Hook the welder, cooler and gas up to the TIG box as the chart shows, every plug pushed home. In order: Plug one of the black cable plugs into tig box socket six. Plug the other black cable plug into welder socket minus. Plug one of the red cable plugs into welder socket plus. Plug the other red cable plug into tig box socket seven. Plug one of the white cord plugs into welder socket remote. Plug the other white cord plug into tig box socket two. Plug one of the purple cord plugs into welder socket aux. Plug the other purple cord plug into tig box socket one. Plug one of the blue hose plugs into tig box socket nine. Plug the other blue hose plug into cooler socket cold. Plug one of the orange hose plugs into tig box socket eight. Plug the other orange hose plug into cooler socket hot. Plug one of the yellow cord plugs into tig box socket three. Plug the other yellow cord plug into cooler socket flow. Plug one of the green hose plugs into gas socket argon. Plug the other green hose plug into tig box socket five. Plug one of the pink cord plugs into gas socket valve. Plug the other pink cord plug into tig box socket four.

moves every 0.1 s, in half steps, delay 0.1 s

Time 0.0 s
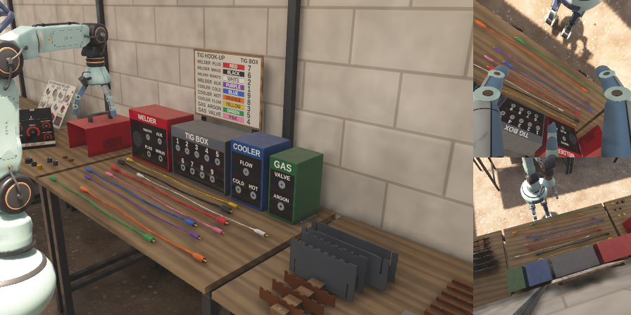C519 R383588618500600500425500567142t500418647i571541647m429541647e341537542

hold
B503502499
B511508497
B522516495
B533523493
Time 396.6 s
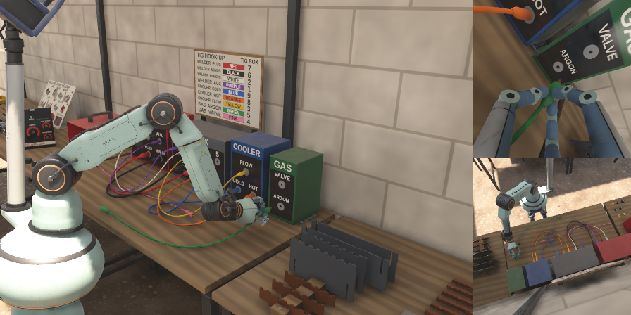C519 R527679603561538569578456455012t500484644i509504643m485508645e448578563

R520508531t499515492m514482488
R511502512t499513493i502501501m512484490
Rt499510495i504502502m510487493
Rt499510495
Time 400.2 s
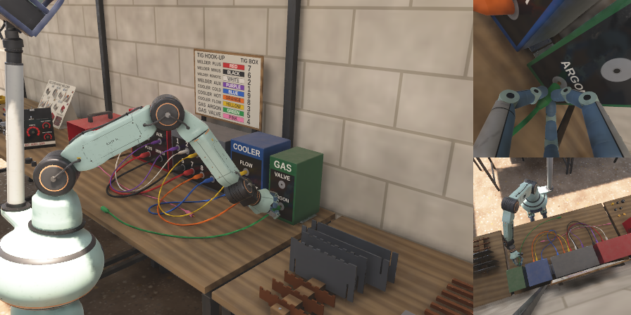C519 R539681617555556562583463459011t500484644i505503640m483507645e448580573

Rt499514493m518490491
hold
hold
R505498506
R505496506t499513493i497496498m514489491
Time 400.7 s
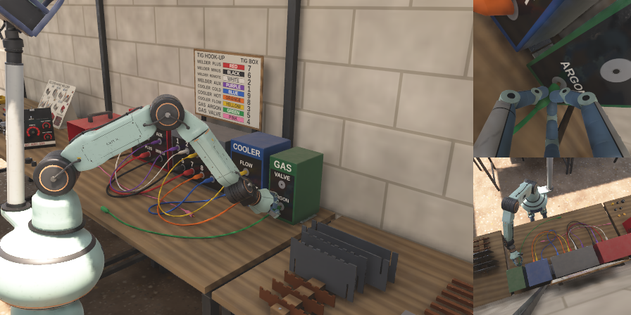C519 R539681617555555562583463459008t500485644i503502639m486508645e448580573

R507496507
R507498507t500510495i497498498m517490490
hold
hold
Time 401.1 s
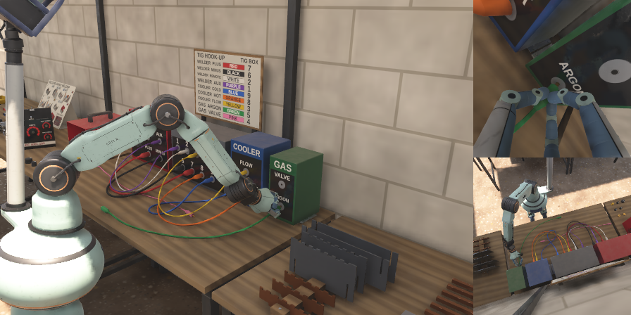C519 R539681617555556562583463459004t500487643i501500638m485507645e448580573

hold
hold
R505500506
hold
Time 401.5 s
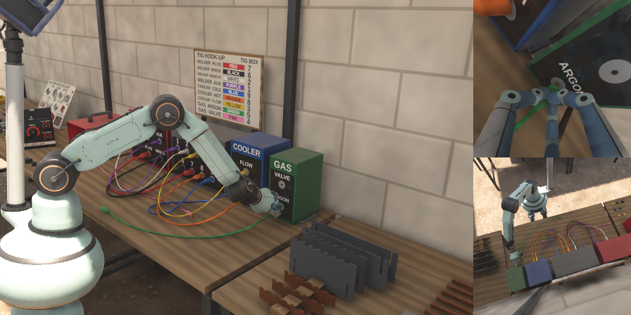C519 R539681617555556562583463459003t500487643i500500638m487508645e448580573

hold
R502500504t500509496i499499499m516490490
R500500500t500504498i504502502m510493494
R500500500t500495501i513508506m500499499
R500500500501500498500t500489504i520511509m492503502
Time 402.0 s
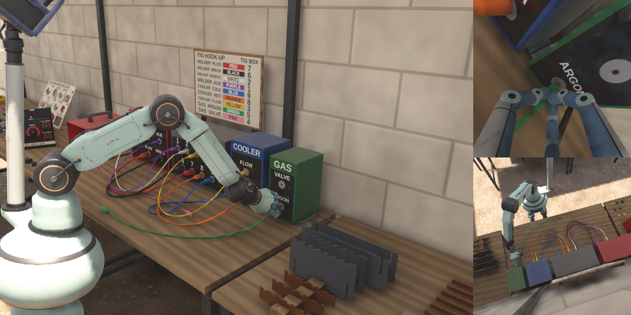C519 R539681617555556562583463459004t500487643i501501638m487509645e448580573

R497504498507500490500t500489503i517510507m491504502
R492508494514502483500i511506504
R491510492516504480500m496502501
R493512493516506480500
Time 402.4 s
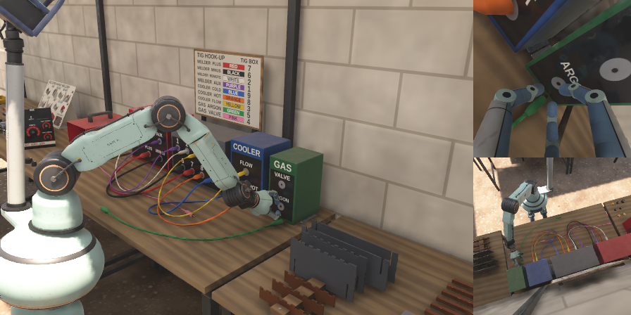C519 R538682617559549565581460457030t500476646i519511646m480512646e449582572

R493510493515506479500
R493510493515504479500
R496506495509502487500
hold
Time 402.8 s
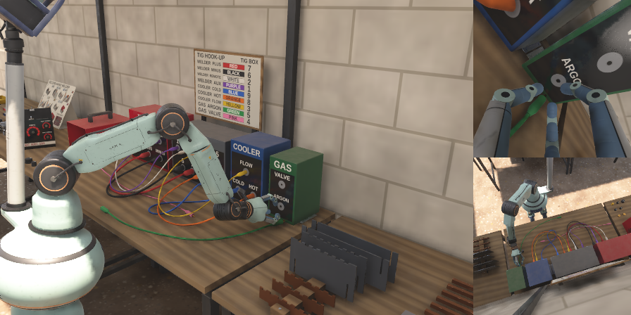C519 R537684615567531567572453449033t500475646i521512647m479512646e452588572

hold
hold
hold
R490496490498502503500
R481492482494506505500
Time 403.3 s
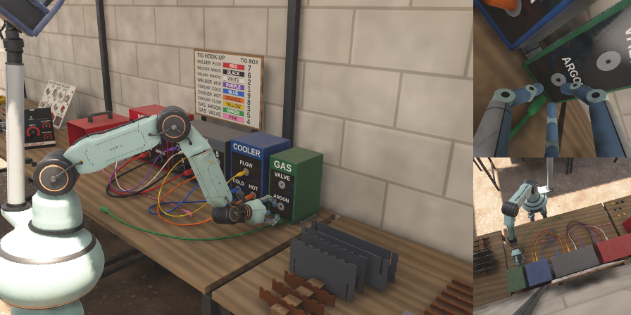C519 R537684615568529567571452448033t500475646i521512647m479512646e452589572

R480486479487510513500
R482486480481512521500
R487486484480514525500
R492490490480516525500
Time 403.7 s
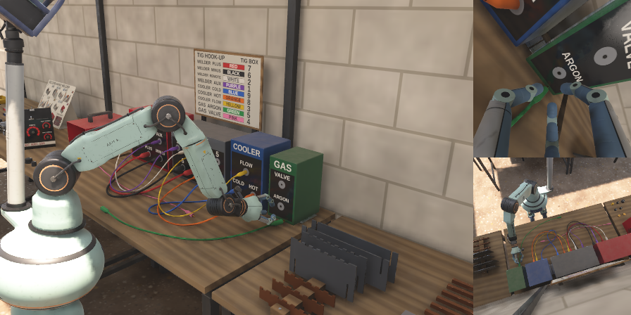C519 R533682611569541559572455448033t500475646i521512647m479512646e448579572

R496494495480516525500
R499496497481514524500
R504500501486510520500
R505504503491508513500
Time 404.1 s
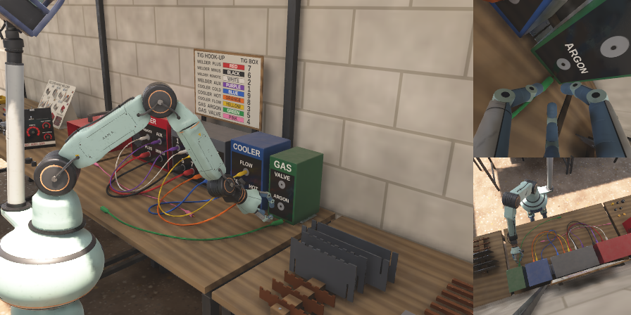C519 R531681609566561544574461445033t500475646i521512647m479512646e442570575

R503504502
hold
hold
hold
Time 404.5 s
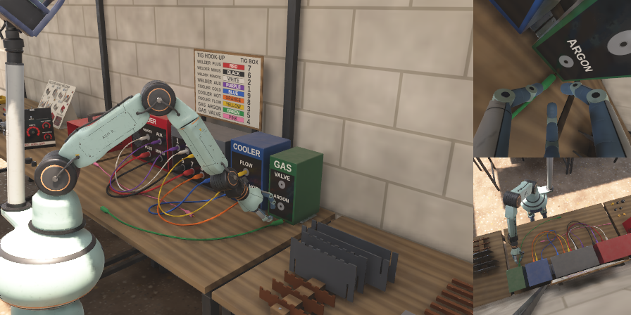C519 R532682609563567539574463444033t500475646i521512647m479512646e441570576

hold
R514512507
R527526514501498498500
R527540514
R521548512
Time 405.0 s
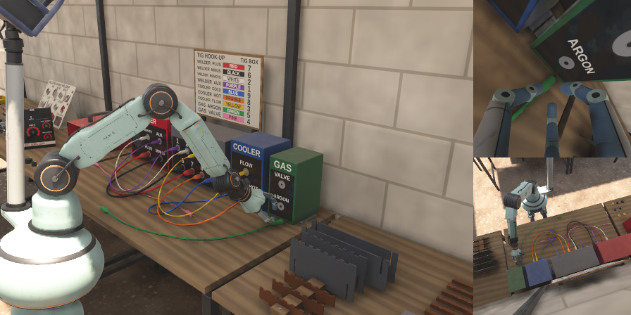C519 R535684610563566540574463444033t500475646i521512647m479512646e443573577

R512540508500500500500
R505526503499502502500
R503514499
R501506498
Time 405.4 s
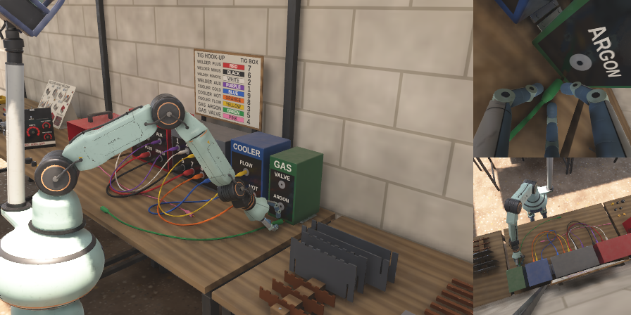C519 R538693612563567540574463444033t500476646i521512647m479512646e447581578

R501506498497500501500t500499501
hold
hold
R502506497500500500500t500498502
